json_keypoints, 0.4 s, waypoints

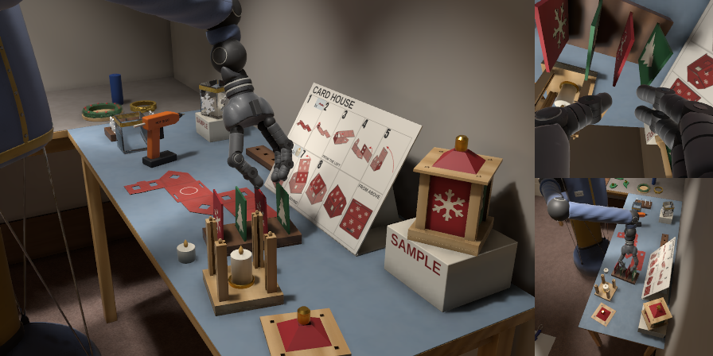R 835 56 162, 43 -24 -87, 55 83 4, 30, tips 0 -27 177, 15 25 178, -15 26 179. Base. Camera 1301 -1001 644, -37 84 -39, 92 40 -1
{"arm": {"points": [783.0, 85.6, 266.3, 821.4, 35.4, 161.3, 848.9, 77.2, 163.3], "thumb": [0.0, -26.9, 176.8], "index": [15.2, 25.2, 177.9], "middle": [-15.2, 26.0, 178.6]}, "base": [0.0, 0.0, 0.000]}

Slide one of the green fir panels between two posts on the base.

{"arm": {"points": [813.3, 133.1, 273.9, 826.3, 84.8, 162.0, 864.4, 117.3, 163.6], "thumb": [0.0, -27.4, 176.7], "index": [15.2, 25.3, 177.8], "middle": [-15.2, 26.5, 178.6]}}
